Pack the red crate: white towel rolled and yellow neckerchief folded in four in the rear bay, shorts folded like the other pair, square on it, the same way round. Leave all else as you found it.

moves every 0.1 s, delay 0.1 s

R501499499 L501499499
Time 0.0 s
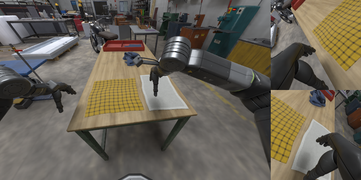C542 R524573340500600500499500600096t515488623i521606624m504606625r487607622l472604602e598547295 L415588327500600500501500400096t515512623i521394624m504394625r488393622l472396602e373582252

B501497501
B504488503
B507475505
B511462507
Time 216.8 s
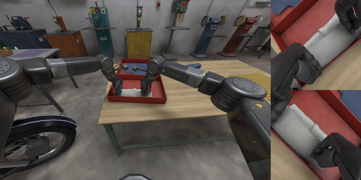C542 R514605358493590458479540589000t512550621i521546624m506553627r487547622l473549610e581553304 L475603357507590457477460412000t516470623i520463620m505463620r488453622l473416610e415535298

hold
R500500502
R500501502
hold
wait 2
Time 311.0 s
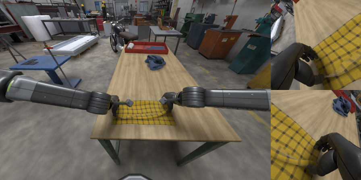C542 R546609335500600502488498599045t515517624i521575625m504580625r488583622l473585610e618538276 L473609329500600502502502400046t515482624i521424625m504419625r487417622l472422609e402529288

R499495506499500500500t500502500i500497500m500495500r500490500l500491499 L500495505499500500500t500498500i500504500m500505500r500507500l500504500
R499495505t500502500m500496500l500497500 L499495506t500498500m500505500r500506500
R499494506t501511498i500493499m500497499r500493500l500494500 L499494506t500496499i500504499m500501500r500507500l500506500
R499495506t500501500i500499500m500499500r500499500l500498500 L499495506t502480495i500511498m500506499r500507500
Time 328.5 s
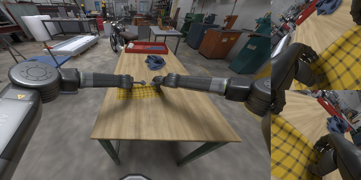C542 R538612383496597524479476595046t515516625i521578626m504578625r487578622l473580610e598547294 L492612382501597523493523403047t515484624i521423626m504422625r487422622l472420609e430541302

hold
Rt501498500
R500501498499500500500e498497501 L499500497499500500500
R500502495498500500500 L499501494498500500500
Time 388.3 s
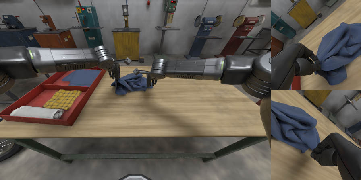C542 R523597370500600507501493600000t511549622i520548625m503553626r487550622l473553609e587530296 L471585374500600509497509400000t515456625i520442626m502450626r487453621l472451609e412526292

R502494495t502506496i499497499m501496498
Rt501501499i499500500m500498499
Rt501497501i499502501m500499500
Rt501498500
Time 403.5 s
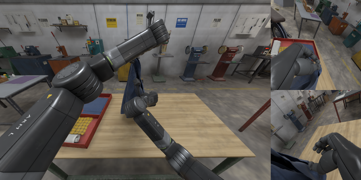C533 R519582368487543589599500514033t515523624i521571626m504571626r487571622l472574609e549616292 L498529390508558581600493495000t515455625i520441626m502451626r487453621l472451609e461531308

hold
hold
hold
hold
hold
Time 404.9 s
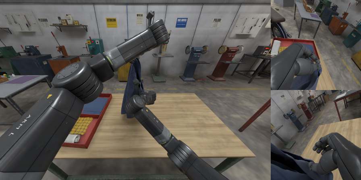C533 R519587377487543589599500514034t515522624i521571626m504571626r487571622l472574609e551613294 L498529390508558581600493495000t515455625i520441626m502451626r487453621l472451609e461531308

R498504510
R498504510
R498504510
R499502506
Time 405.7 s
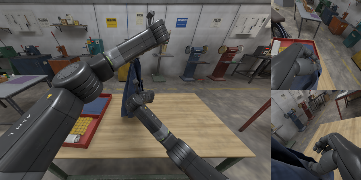C533 R518590384487543589599500514034t515522624i521571626m504571626r487571622l472574609e550612295 L498529390508558581600493495000t515455625i520441626m502451626r487453621l472451609e461531308

hold
hold
hold
hold
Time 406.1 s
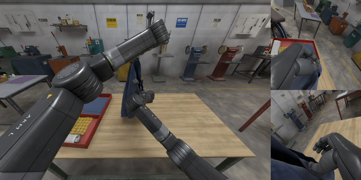C533 R518590384487543589599500514034t515522624i521571626m504571626r487571622l472574609e550612295 L498529390508558581600493495000t515455625i520441626m502451626r487453621l472451609e461531308

hold
hold
hold
hold
hold
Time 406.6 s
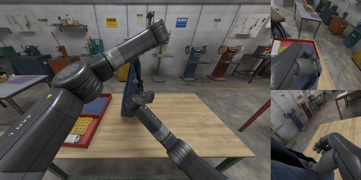C533 R518590384487543589599500514034t515522624i521571626m504571626r487571622l472574609e550612295 L498529390508558581600493495000t515455625i520441626m502451626r487453621l472451609e461531308

hold
hold
hold
hold
hold
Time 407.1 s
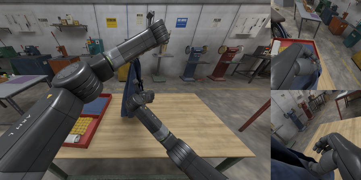C533 R518590384487543589599500514034t515522624i521571626m504571626r487571622l472574609e550612295 L498529390508558581600493495000t515455625i520441626m502451626r487453621l472451609e461531308

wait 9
R501498501
R503497503
R504497504
R504497503
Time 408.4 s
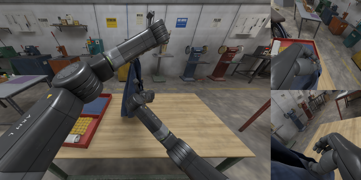C533 R519590385487543589599500514034t515522624i521571626m504571626r487571622l472574609e550612296 L498529390508558581600493495000t515455625i520441626m502451626r487453621l472451609e461531308

R503497504
R501497504
R500498504
R499497504
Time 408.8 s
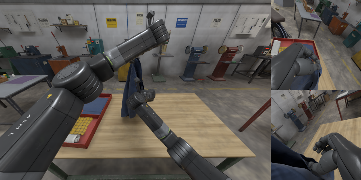C533 R520590387487543589599500514034t515522624i521571626m504571626r487571622l472574609e551611297 L498529390508558581600493495000t515455625i520441626m502451626r487453621l472451609e461531308

R500497505
R500497504
R500498502
hold
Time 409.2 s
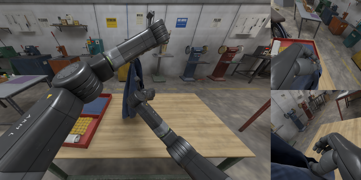C533 R520589389487543589599500514034t515522624i521571626m504571626r487571622l472574609e550610297 L498529390508558581600493495000t515455625i520441626m502451626r487453621l472451609e461531308

hold
hold
hold
hold
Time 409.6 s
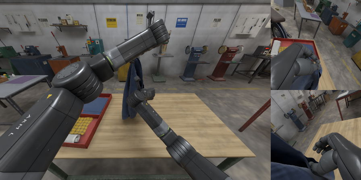C533 R520589390487543589599500514034t515522624i521571626m504571626r487571622l472574609e550609298 L498529390508558581600493495000t515455625i520441626m502451626r487453621l472451609e461531308

hold
hold
hold
hold
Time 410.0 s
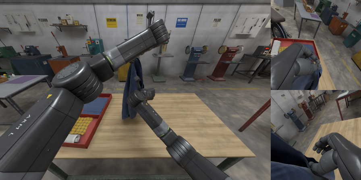C533 R520589390487543589599500514034t515522624i521571626m504571626r487571622l472574609e550609298 L498529390508558581600493495000t515455625i520441626m502451626r487453621l472451609e461531308

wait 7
R500499499500499500500
R501499499500496500500
R502499500500492500500
R502500501500489500500e518503498
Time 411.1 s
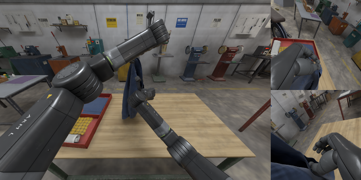C533 R520589390484543589598500518034t515522624i521571626m504571626r487571622l472574609e551610297 L498529390508558581600493495000t515455625i520441626m502451626r487453621l472451609e461531308

R502499502500488500500
R503499502500489500500e524499500
R502499501500489500500e527497502
R502500501500489500500
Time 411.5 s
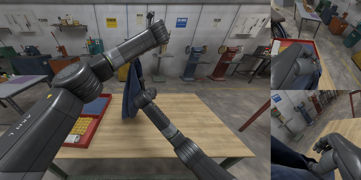C533 R520589391472543586595500531034t515522624i521571626m504571626r487571622l472573609e559611296 L498529390508558581600493495000t515455625i520441626m502451626r487453621l472451609e461531308

R502499501500488500500
R502499502500489500500
R502499502501489500500
R502500502500489500500
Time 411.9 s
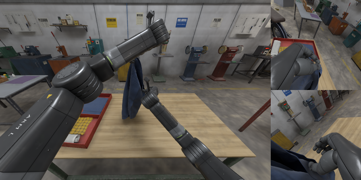C533 R521589392457543580588500547034t515522624i521571626m504571626r487571622l472573609e567611296 L498529390508558581600493495000t515455625i520441626m502451626r487453621l472451609e461531308

R502500501500489500500
R501499500500493500500
hold
hold
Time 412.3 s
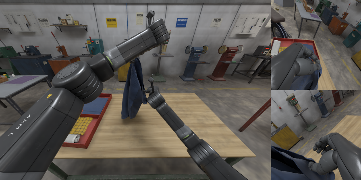C533 R521590392448543574582500557034t515522624i521571626m504571626r487571622l472573609e573611294 L498529390508558581600493495000t515455625i520441626m502451626r487453621l472451609e461531308

R498498499
hold
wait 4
R498499500t500503500i500496500m500497500r500496500l500497500
R496500501t500505500i500494500m500494500r500494500l500495500
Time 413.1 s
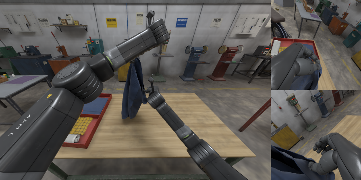C533 R521590392448543574582500557034t515522624i521571626m504571626r487571622l472573609e573611295 L498529390508558581600493495000t515455625i520441626m502451626r487453621l472451609e461531308

R495500502t500505500i500494500r500494500l500495500
R495500501t500505500i500493500m500494500r500494499l500495500
R495500501t500504500i500493500m500494500r500494499l500495500
R495500501t500504500i500493500m500494500r500494500l500495500
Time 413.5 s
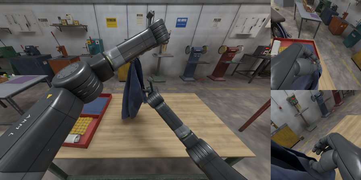C533 R520590393448543574582500557021t515528624i521564626m504564626r487564622l472568609e572611295 L498529390508558581600493495000t515455625i520441626m502451626r487453621l472451609e461531308

R495500502t500504500i500493500m500494500r500495500l500495500
R495499502t500504500i500493499m500494499r500495500l500495500
Rt500505500i500493499m500494499r500495500l500495500
Rt500505500i500494499m500495500r500495500l501495500
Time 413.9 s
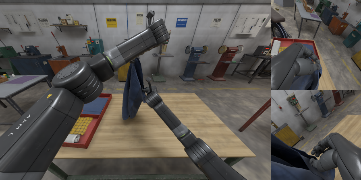C533 R518591395448543574582500557008t515533624i521555626m504556625r487557622l472561609e570610296 L498529390508558581600493495000t515455625i520441626m502451626r487453621l472451609e461531308

Rt500505500i500495499m500496500r500495500l501494500
Rt500505500i500496499m500495500r500495500l500495500
Rt500506500i500496499m500495500r500495500l500495500
Rt500507500l500495500
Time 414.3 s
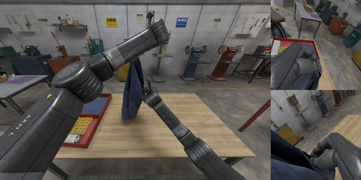C533 R518591395448543574582500557000t515537625i521551625m504550625r487551622l472554609e570610296 L498529390508558581600493495000t515455625i520441626m502451626r487453621l472451609e461531308

Rt500507499i500498499m500499499
Rt502522492i498489496m500494497
Rt505536482i497480491m501489494
Rt507545473i497474487m501486492
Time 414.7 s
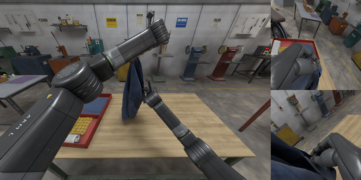C533 R518591395448543574582500557000t515539626i521551626m504550626r487547622l472549609e570610296 L498529390508558581600493495000t515455625i520441626m502451626r487453621l472451609e461531308

Rt507543473m501486492
hold
Rt506542474
hold
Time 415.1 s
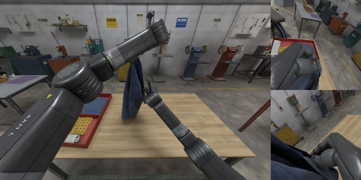C533 R518591395448543574582500557000t515542625i521550626m504547625r487547622l472549609e570610296 L498529390508558581600493495000t515455625i520441626m502451626r487453621l472451609e461531308

hold
hold
hold
hold
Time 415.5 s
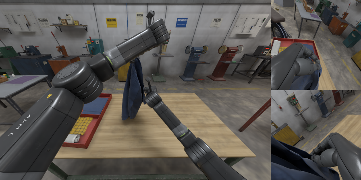C533 R518591395448543574582500557000t515542624i521550626m503547625r487547622l472549609e570610296 L498529390508558581600493495000t515455625i520441626m502451626r487453621l472451609e461531308

hold
hold
hold
hold
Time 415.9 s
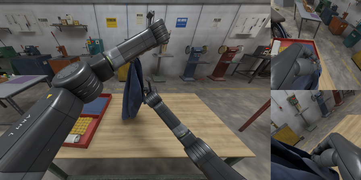C533 R518591395448543574582500557000t515542624i521550626m503547625r487547622l472549609e570610296 L498529390508558581600493495000t515455625i520441626m502451626r487453621l472451609e461531308

hold
hold
hold
hold
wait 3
